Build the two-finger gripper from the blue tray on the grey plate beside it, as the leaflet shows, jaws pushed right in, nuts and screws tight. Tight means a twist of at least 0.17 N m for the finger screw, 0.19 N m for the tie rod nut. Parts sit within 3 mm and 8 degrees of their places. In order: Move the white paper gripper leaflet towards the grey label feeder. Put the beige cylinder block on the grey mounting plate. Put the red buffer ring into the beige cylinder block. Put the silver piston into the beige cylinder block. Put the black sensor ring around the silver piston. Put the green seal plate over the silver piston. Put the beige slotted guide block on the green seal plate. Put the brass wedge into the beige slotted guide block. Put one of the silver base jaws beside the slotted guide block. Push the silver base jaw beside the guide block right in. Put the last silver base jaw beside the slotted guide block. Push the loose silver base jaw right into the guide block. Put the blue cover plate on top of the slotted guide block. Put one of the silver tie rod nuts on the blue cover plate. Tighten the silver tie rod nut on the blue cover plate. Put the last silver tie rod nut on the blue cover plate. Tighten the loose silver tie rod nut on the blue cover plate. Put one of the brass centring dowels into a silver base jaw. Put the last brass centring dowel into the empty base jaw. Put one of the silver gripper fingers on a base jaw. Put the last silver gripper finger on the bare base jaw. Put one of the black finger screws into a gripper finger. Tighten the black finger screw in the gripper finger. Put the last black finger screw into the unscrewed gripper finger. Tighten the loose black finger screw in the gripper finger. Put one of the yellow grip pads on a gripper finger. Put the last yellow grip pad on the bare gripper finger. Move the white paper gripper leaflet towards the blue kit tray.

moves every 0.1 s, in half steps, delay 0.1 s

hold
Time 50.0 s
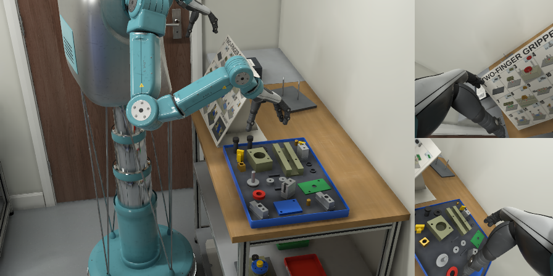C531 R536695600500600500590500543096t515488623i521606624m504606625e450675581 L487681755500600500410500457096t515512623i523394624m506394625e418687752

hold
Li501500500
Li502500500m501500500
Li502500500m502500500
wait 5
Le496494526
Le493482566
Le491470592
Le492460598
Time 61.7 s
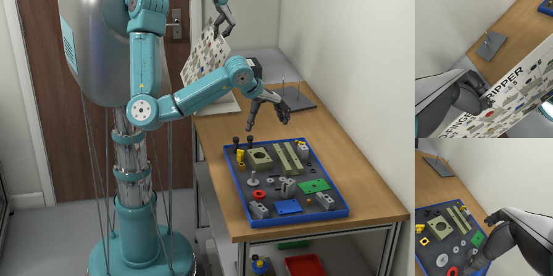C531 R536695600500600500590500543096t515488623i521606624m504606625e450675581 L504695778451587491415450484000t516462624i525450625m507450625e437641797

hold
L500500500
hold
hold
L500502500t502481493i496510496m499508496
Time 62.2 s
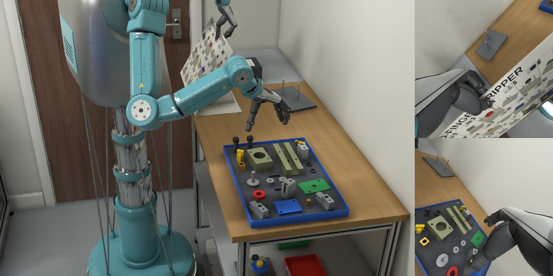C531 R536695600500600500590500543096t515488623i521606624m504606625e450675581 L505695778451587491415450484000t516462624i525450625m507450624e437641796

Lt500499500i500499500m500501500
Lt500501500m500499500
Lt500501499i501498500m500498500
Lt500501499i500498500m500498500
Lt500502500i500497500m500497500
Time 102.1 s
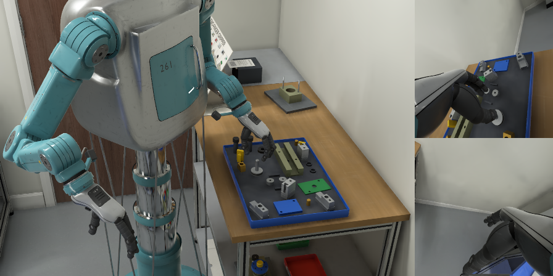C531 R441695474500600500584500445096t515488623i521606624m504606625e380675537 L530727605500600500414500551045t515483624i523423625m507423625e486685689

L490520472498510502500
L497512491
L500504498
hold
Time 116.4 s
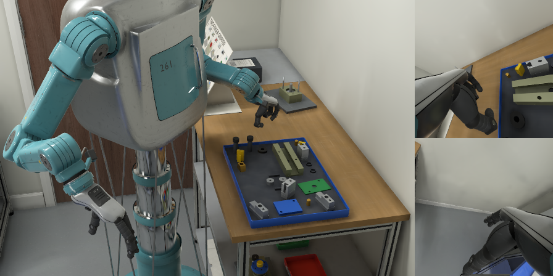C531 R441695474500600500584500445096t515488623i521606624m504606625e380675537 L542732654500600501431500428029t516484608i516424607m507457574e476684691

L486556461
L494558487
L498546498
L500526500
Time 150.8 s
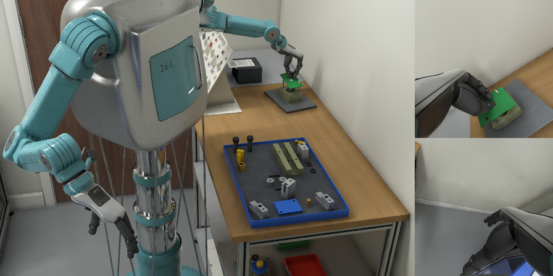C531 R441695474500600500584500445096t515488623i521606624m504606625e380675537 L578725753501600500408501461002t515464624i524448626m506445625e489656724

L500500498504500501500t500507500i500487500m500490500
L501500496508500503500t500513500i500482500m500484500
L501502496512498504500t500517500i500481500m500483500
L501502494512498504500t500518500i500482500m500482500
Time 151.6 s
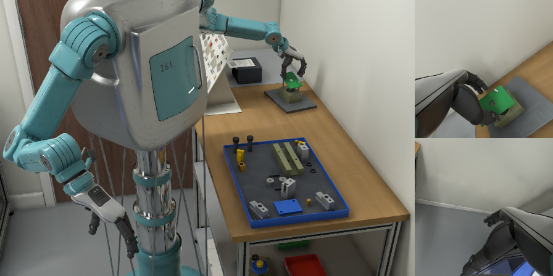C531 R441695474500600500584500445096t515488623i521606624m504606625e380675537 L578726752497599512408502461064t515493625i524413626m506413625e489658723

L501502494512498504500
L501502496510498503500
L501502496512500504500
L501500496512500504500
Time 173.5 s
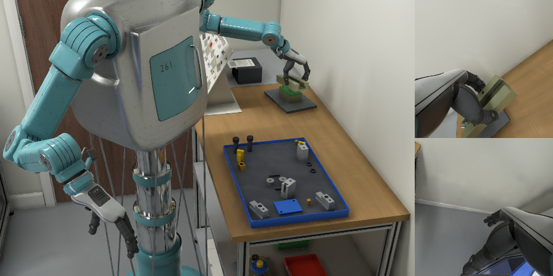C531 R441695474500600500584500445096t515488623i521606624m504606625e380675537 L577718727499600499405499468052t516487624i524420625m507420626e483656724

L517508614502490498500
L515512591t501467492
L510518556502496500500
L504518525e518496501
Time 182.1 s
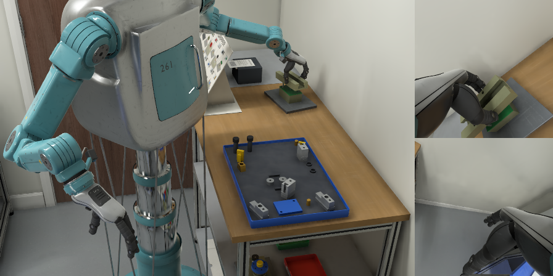C531 R441695474500600500584500445096t515488623i521606624m504606625e380675537 L580728748497599511407501463052t516487625i524420626m507420626e490657724

L501466496
hold
Lt502472492i499517497m499517495
L498506502t500488496i500511498m500511497
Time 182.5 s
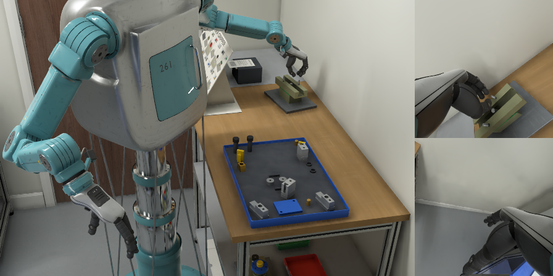C531 R440695473500600500584500445096t515488623i521606624m504606625e380675537 L580723747498599511407502463003t518455617i522436623m506437621e489655725

Lt497518507i502494503m501495504
Lt497516508i502495503m501496505
Lt498511506i501497502m500498504
Lt500500502i500503501m500503501
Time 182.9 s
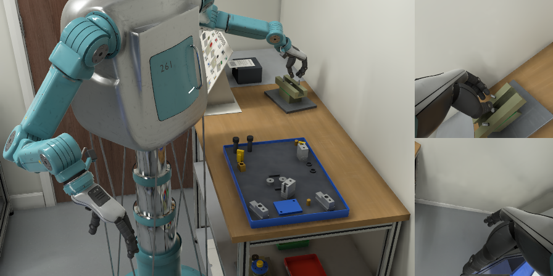C531 R441695474500600500584500445096t515488623i521606624m504606625e380675537 L580723747497599511407502463016t515467624i524435625m507437625e489655725

Lt500496500i500504500m500505500
Lt500495500i500505500m500505500
Lt500495500i500505500m500505500
Li500505500m500505500
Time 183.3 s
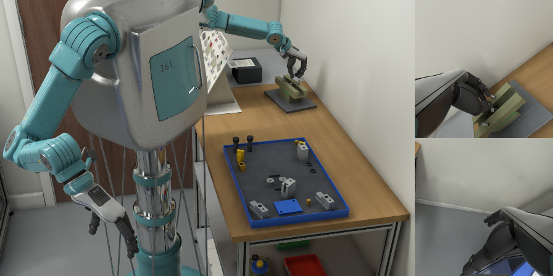C531 R441695474500600500584500445096t515488623i521606624m504606625e380675537 L580724747497599511407502463006t515462624i524440625m506443626e489655725

Lt500496500i500505500m500505500
L501498496500502500500t500505500i500498500m500496500
L499488482500512500500t500512500i500491500m500488500
L498480459500524500500t500516500i500487500m500485500
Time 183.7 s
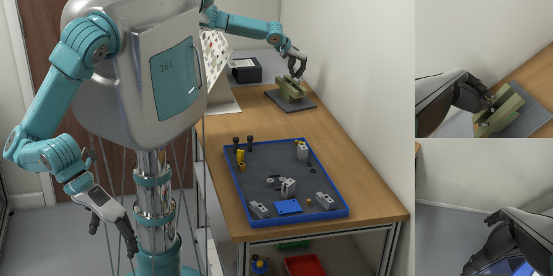C531 R441695474500600500584500445096t515488623i521606624m504606625e380675537 L580723746498599511406502466009t515465624i524440625m507441625e489654725

L495488424498544500500
L491500396496562499500m500495500e486480512
L487508383496572501500e489492504
L486510379496576501500e497494504
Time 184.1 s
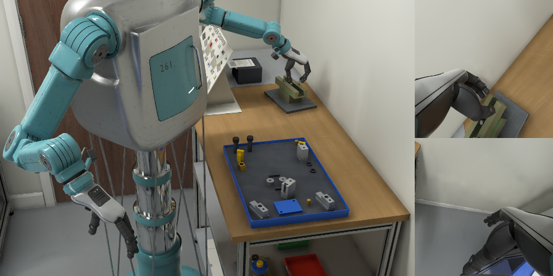C531 R441695474500600500584500445096t515488623i521606624m504606625e380675537 L578722726502600510400501506030t515476624i524431625m507431626e485651727

L482508380496576501500e504498501
L477508381498576502500e514496502
L471510382498578502500e526490504
L467510386496578501500
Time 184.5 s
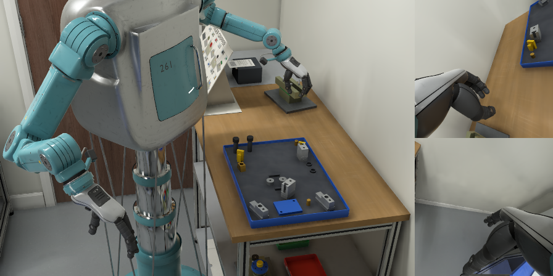C531 R441695474500600500584500445096t515488623i521606624m504606625e380675537 L574724701505600507418500558031t515476624i524431625m507430626e488650728

L464510389495576503500
L460510391497576504500
L454510392497576504500
L449512393497576504500
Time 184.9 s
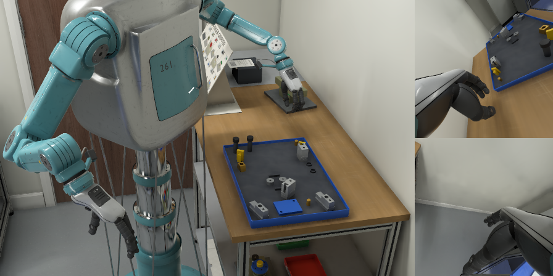C531 R441695474500600500584500445096t515488623i521606624m504606625e380675537 L566726678506600502461500592031t515476624i524431625m507430626e496649727

L445512397499576504500
L442512400499576504500
L438512402499578504500
L432512403499578504500
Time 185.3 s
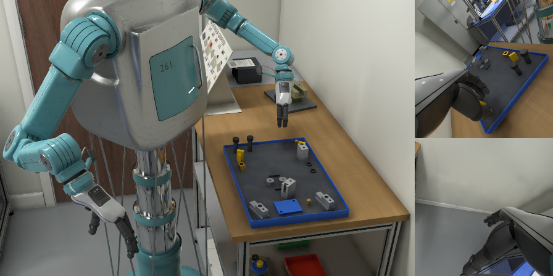C531 R441695474500600500584500445096t515488623i521606624m504606625e380675537 L553728656504600499515500599031t515476624i524431625m507430626e509653722

L427512406502576502500
L423512409502576502500
L418514411501576504500
L416514413501574504500
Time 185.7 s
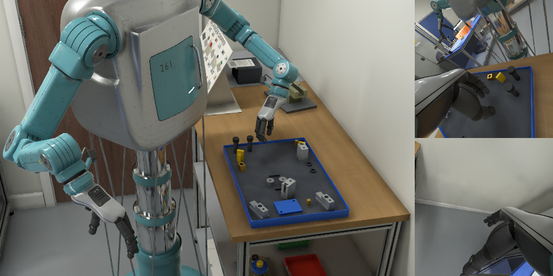C531 R441695474500600500584500445096t515488623i521606624m504606625e380675537 L537731637502600499565500576031t515476624i524431625m507430626e518663710

L416512416502572502500
L422514428502564500500
L445520451500544500500
L470524473500524502500
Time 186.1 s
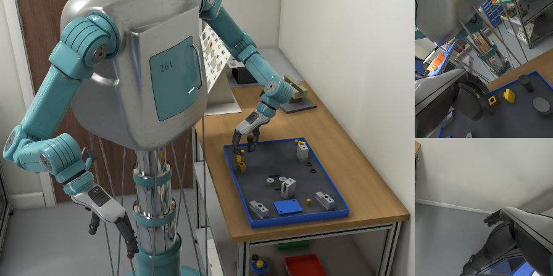C531 R441695474500600500584500445096t515488623i521606624m504606625e380675537 L521735622501600500592499540031t515476624i524431625m507430626e521673693

L487516490
L496506497
L500502500500500500500
hold
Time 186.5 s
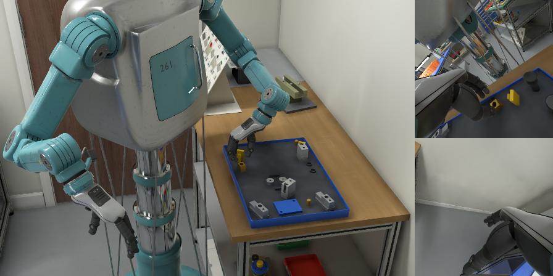C531 R441695474500600500584500445096t515488623i521606624m504606625e380675537 L520737621500600500593500536031t515476624i524431625m507430626e521674691

hold
L502518500
L502538500
L500542500
L500534500
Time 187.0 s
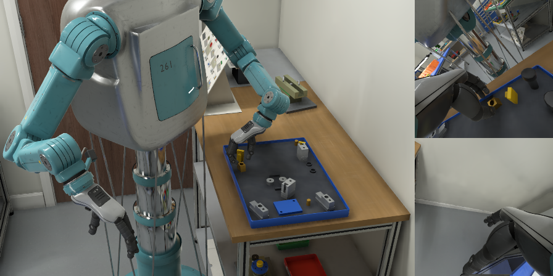C531 R441695474500600500584500445096t515488623i521606624m504606625e380675537 L520742621500600500593500536031t515476624i524431625m507430626e520676689

L500520500
hold
hold
hold
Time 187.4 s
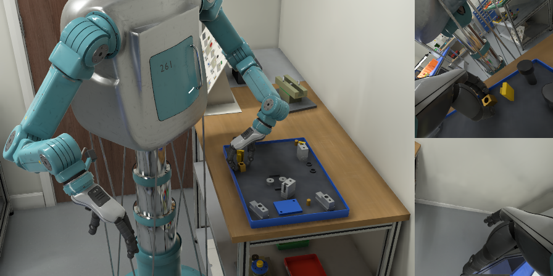C531 R441695474500600500584500445096t515488623i521606624m504606625e380675537 L520746621500600500593500536031t515476624i524431625m507430626e520677688

Lt500494500i500505500m500506500
hold
Li500505500m500506500
Lt500495500i500506500m500506500
Li500505500m500506500
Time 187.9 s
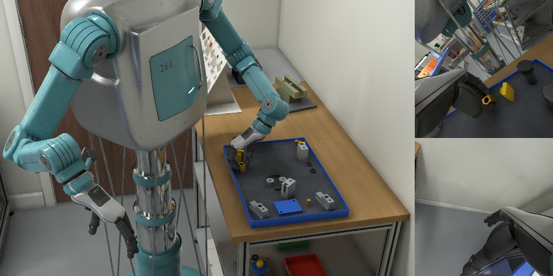C531 R441695474500600500584500445096t515488623i521606624m504606625e380675537 L520746621500600500593500536019t515471624i524436626m507437626e520677688

Lt500496500i500506500m500501500
Lt500497499i500502499m500502499
Lt500493498i499503499m500504498
Lt501489496i499504498m499506497
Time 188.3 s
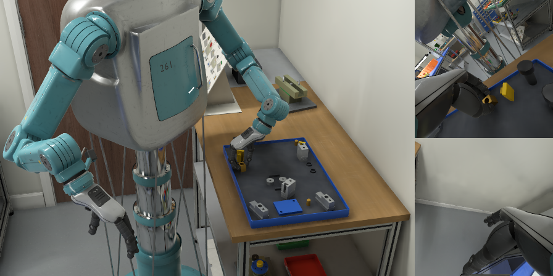C531 R441695474500600500584500445096t515488623i521606624m504606625e380675537 L520746621500600500593500536015t515469625i524439626m507439626e520677688

hold
L504488501500498500500t501489497i499506498m499506498
L512468504500494500500
L536458518500482500500m500506498
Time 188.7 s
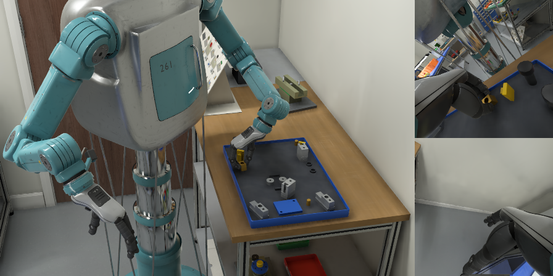C531 R441695474500600500584500445096t515488623i521606624m504606625e380675537 L521743621500600500593500538014t515469624i524439625m506440626e520676690

L570464535500464500500
L596470547500450502500
L607472553500442502500e503468547
L609472557500438500500
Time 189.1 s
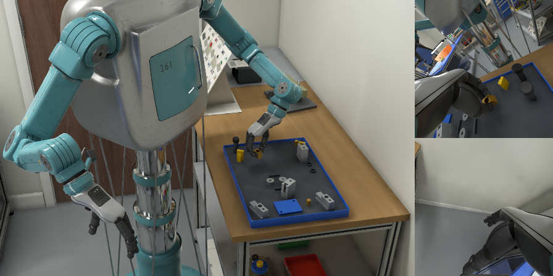C531 R441695474500600500584500445096t515488623i521606624m504606625e380675537 L539735630499600500575501566014t515469624i524440625m506440626e522669699

L604474562500436498500
L601474568500436498500
L598474573500434500500
L593476581500430500500
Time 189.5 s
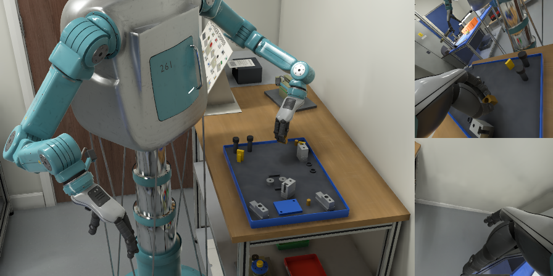C531 R441695474500600500584500445096t515488623i521606624m504606625e380675537 L561730644499600500537500593014t515469624i524440625m506440626e521661709

L584476585500428498500
L575478590500430498500
L569480593500430500500
L560482598502428500500
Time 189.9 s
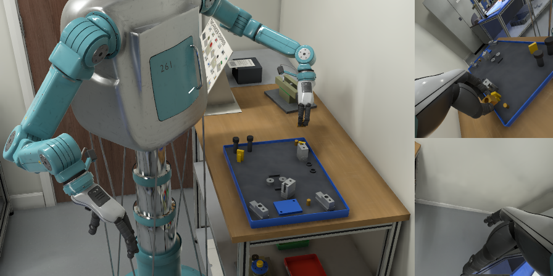C531 R441695474500600500584500445096t515488623i521606624m504606625e380675537 L577725663499600499485501599014t515469624i524440625m506440626e517655717

L549484602502428498500
L539486605502428498500
L530490610500428500500
L523492613500428500500
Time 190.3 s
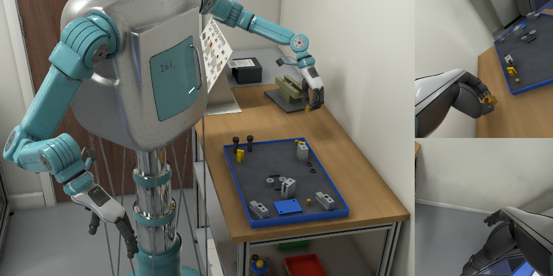C531 R441695474500600500584500445096t515488623i521606624m504606625e380675537 L586722686500600499437500577014t515469624i524440625m506440626e509650724

L515494617502430500500
L504494620502430500500
L494498622502430500500
L485500623502430498500
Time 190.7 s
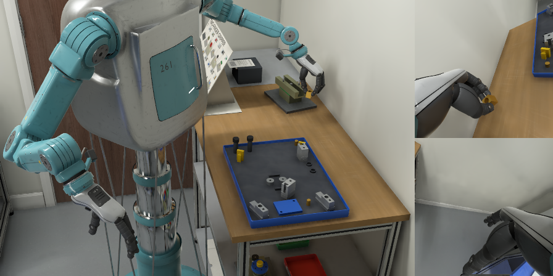C531 R441695474500600500584500445096t515488623i521606624m504606625e380675537 L588721711499600499407500536014t515469624i524440625m506440626e500647728

L479502624502432498500
L471504623502436500500
L465504622502438502500
L465510614502442502500
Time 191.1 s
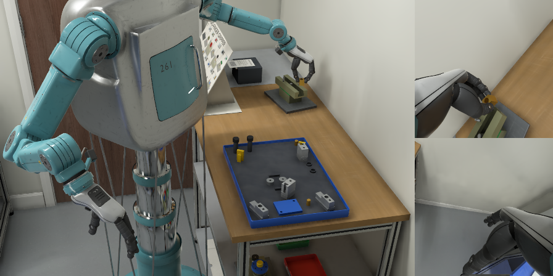C531 R441695474500600500584500445096t515488623i521606624m504606625e380675537 L582720737500600499401500489014t515469624i524440625m506440626e491648728

L466518602502448500500
L475530573502462500500
L487540534
L497536508
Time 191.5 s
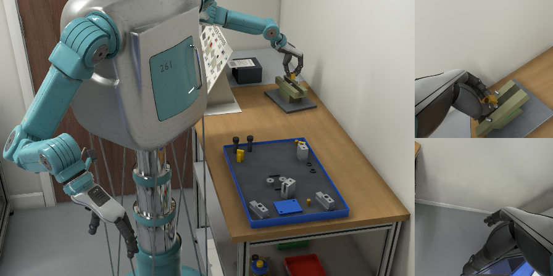C531 R441695474500600500584500445096t515488623i521606624m504606625e380675537 L577725753500600499407500463014t515469624i524440625m506440626e489651727

L498520498
L498508498
L498502500500500500500
L500500500
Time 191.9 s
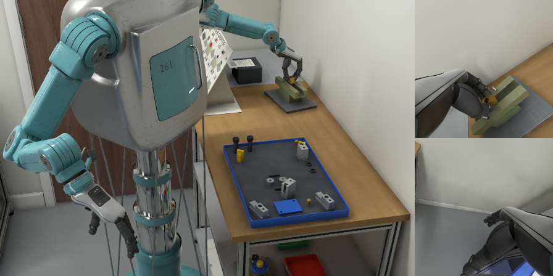C531 R441695474500600500584500445096t515488623i521606624m504606625e380675537 L577728753500600500407500463014t515469624i524440625m506440626e490654726

hold
hold
L502504498504502499500
L504508499507502497500
L502510500
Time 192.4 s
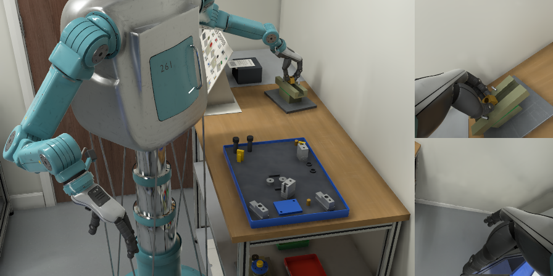C531 R441695474500600500584500445096t515488623i521606624m504606625e380675537 L578729753501600502407502464014t515469624i524440625m506440626e490655725

L500510500
L500510500
L500510500
hold
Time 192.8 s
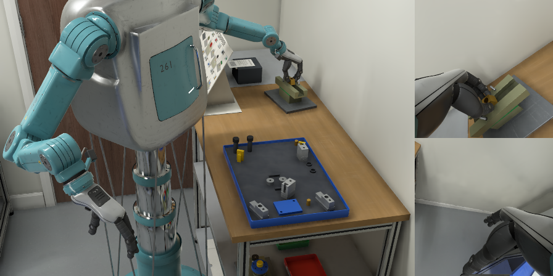C531 R441695474500600500584500445096t515488623i521606624m504606625e380675537 L578731753502600503407503463014t515469624i524440625m506440626e491655724

hold
hold
L498500500
L498492500
